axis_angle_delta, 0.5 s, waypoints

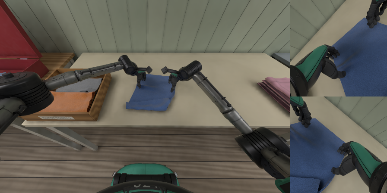R 588 -164 39, 1 7 -100, 100 -6 0, 62, tips 15 8 124, 21 85 125, 4 85 125, -12 86 122, -27 88 109. L 628 23 30, -2 -7 -100, -94 33 0, 62, tips 15 -8 124, 21 -85 125, 4 -86 125, -13 -86 122, -28 -88 109. Base. Head 0 42. Camera 147 0 468, 64 0 -77, 0 -100 0

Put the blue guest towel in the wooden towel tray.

right position: 0.1 0.0 -2.0; rotation: -0.57 -0.14 -0.81 0.2; gripper: 6.2; thumb: 0.0 0.0 0.0; index: 0.0 0.0 0.0; middle: 0.0 0.0 0.0; ring: 0.0 0.0 0.0; little: 0.0 0.0 0.0
left position: 0.1 -0.1 -1.1; rotation: -0.99 -0.11 0.06 0.5; gripper: 6.2; thumb: 0.0 0.0 0.0; index: 0.0 0.0 0.0; middle: 0.0 0.0 0.0; ring: 0.0 0.0 0.0; little: 0.0 0.0 0.0
base: 0.0 0.0 0.0
